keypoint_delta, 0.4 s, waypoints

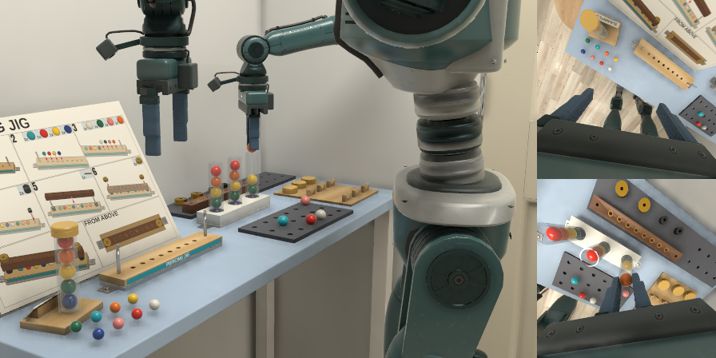R -35 281 1553, 0 100 0, -20 0 98, 20. L -150 181 1029, 0 100 0, 20 0 98, 110. Base. Camera 431, 0 23 97, 100 0 0

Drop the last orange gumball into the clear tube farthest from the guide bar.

R500502500502500489498500512 L500500500 B500500500
